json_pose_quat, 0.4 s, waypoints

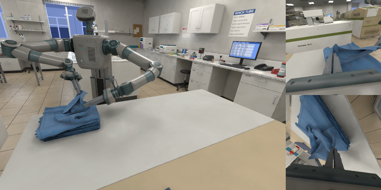R 447 98 161, 41 57 -71, -91 23 -35, 4. L 628 264 171, 43 -84 -33, -88 -47 5, 4. Base. Camera 1295 719 555, -91 -16 -38, -19 98 4
{"right": {"position": [0.447, 0.098, 0.161], "rotation": [0.372, -0.616, 0.690, 0.080], "gripper": 0.004}, "left": {"position": [0.628, 0.264, 0.171], "rotation": [0.312, 0.708, -0.407, 0.485], "gripper": 0.004}, "base": [0.000, 0.000, 0.000]}

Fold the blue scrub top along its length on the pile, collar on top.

{"right": {"position": [0.448, 0.096, 0.160], "gripper": 0.005}, "left": {"position": [0.629, 0.261, 0.171], "gripper": 0.006}, "base": [-0.017, 0.023, 0.000]}
